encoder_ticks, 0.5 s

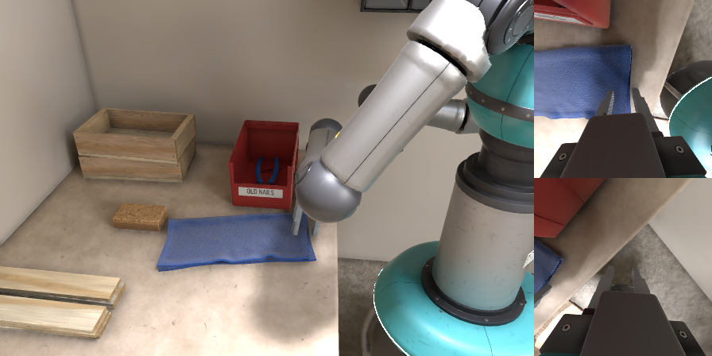R joints 15 8 -46 94 9 -93 50, 339 -9 52, 17 -1 -99, -7 -100 0, 33. L joints 13 37 -50 104 26 -86 17, 300 178 26, 8 12 -99, -52 -85 -14, 34. Torso joints 17. Camera -259 715 647, 67 -52 -54, -61 -79 0
2215,2137,1521,3123,2145,990,2620,33,2197,2468,1480,3229,2341,1069,2243,34,17

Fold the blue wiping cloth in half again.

2215,2137,1521,3123,2146,990,2620,33,2195,2461,1476,3206,2334,1087,2239,34,17
